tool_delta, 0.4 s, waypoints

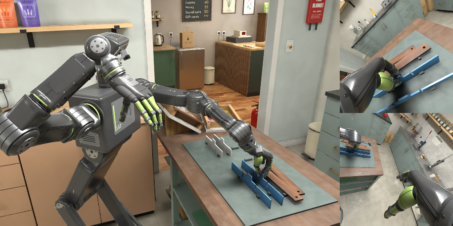R -92 291 692, 0 100 1, 92 0 -40, 96, tips 15 -12 123, 21 106 124, 4 106 125, -13 107 122, -28 104 102. L 350 627 914, 0 100 0, -95 0 -30, 0, tips 15 -40 124, 24 -54 125, 7 -54 126, -10 -40 64, -21 -39 58. Base. Camera 687, -1 36 93, 100 3 0

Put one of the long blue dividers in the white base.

R501500501500499500500t500500500 L500500488t502478491i498510496m498511494r500500496l501500497 B500500500
